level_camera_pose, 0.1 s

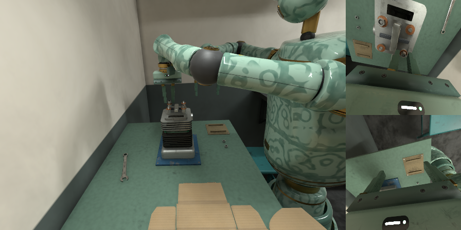R 171 277 959, 0 100 0, 100 0 -4, 104. L -29 231 734, 0 100 0, -100 0 2, 21. Base. Camera 458, -2 38 92, 100 6 0
R543569490500600500600500496104 L493558433500600500400500502021 B500500500

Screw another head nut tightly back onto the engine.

L493558433500600500404501474021
